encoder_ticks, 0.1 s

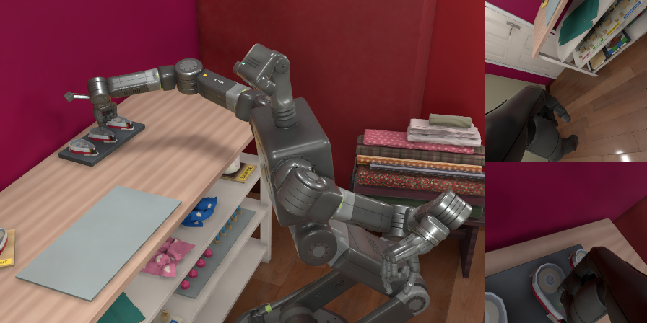R joints 112 52 -111 58 65 -89 100, 581 -572 877, 2 -1 -100, -5 -100 1, 0, tips 21 44 80, 18 45 124, 6 44 74, -10 40 67, -22 38 59. L joints -51 -6 130 118 118 -110 -84, -123 465 920, 11 39 -91, -97 26 0, 12, tips 15 -27 124, 16 -65 126, 7 -44 74, -10 -40 66, -21 -39 59. Torso joints 183. Base. Camera 400 1533 1941, -13 -85 -51, -99 16 -1
3317,2637,785,2708,2789,1032,3183,0,21,44,80,18,45,124,6,44,74,-10,40,67,-22,38,59,1468,1975,3524,3388,3392,794,1088,12,15,-27,124,16,-65,126,7,-44,74,-10,-40,66,-21,-39,59,183,0,0,2048

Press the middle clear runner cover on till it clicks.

3294,2630,783,2698,2798,1046,3183,0,21,44,80,18,46,124,6,43,75,-10,40,67,-22,38,59,1466,1975,3527,3393,3396,796,1093,12,15,-28,124,16,-65,126,7,-44,73,-10,-40,66,-21,-39,59,182,0,0,2048
